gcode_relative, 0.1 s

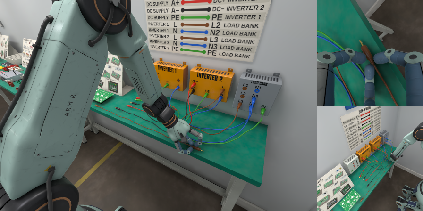R 401 -150 7, 19 -58 -79, -25 75 -61, 15, tips 0 -17 133, 14 8 132, -13 6 132. Camera -2 -275 519, 66 47 -58, 55 -84 -6

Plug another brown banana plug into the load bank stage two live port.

G91 G1 X0.0 Y0.0 Z0.0 A0.0 B0.0 C0.0 S6.6
